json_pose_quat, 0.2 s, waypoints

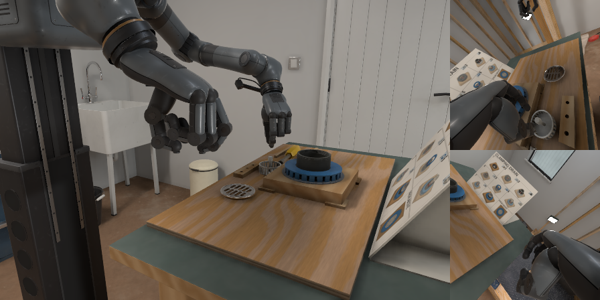R 482 -203 204, 1 0 -100, 99 16 1, 9, tips 17 29 107, 25 64 109, 6 44 75, -13 40 67. L 448 294 106, 0 0 -100, -61 79 0, 13, tips 17 -25 123, 25 -64 124, 6 -44 74, -13 -41 66. Base. Camera 690 -535 319, -41 87 -27, 91 42 0
{"right": {"position": [0.482, -0.203, 0.204], "rotation": [0.002, 0.647, 0.763, 0.002], "gripper": 0.009, "thumb": [0.017, 0.029, 0.107], "index": [0.025, 0.064, 0.109], "middle": [0.006, 0.044, 0.075], "ring": [-0.013, 0.040, 0.067]}, "left": {"position": [0.448, 0.294, 0.106], "rotation": [0.002, -0.322, 0.947, 0.000], "gripper": 0.013, "thumb": [0.017, -0.025, 0.123], "index": [0.025, -0.064, 0.124], "middle": [0.006, -0.044, 0.074], "ring": [-0.013, -0.041, 0.066]}, "base": [0.000, 0.000, 0.000]}

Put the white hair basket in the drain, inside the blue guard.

{"right": {"index": [0.026, 0.064, 0.109]}, "left": {"gripper": 0.016, "thumb": [0.016, -0.024, 0.124], "index": [0.025, -0.070, 0.126], "middle": [0.006, -0.044, 0.075], "ring": [-0.013, -0.041, 0.067]}}
